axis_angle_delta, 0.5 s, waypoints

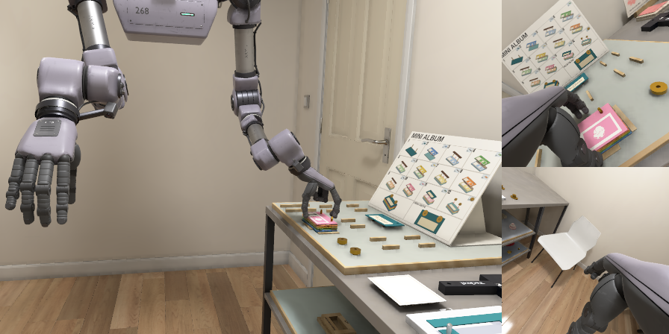R 606 -172 991, 0 0 -100, 100 0 0, 96, tips 15 -12 123, 26 105 124, 5 106 125, -16 106 122, -40 102 103. L 231 424 856, 0 1 -100, -3 -100 -1, 68, tips 15 -5 124, 24 -88 125, 5 -88 126, -11 -40 65, -27 -38 58. Base. Camera 1258 -31 1154, -96 23 -15, 23 97 3

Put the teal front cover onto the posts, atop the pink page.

right position: 0.0 0.0 0.0
left position: 0.0 7.5 2.3; rotation: 0.23 0.47 0.85 0.1; gripper: 6.8; thumb: 0.0 0.0 0.0; index: 0.0 0.0 0.0; middle: 0.0 0.0 0.0; ring: 0.0 0.0 0.0; little: 0.0 0.0 0.1
base: 0.0 0.0 0.0
